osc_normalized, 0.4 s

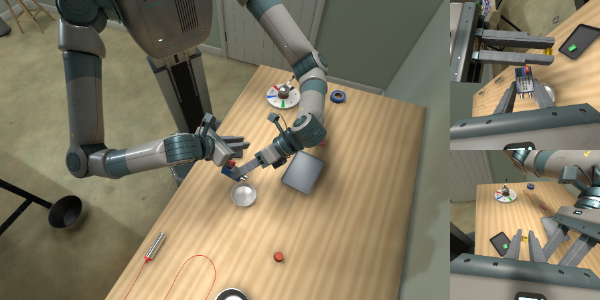R 499 32 162, -15 75 -65, 98 20 0, 19. L 573 -26 128, -24 -71 -66, -37 70 -61, 44. Camera 892 -165 819, -51 17 -84, 45 89 -9

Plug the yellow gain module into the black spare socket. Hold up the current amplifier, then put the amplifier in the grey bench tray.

[0.238, -0.064, 0.162, 0.206, -0.008, 0.254, 1.00, 0.153, 0.139, 0.112, -0.283, -0.216, -0.089, 0.47]
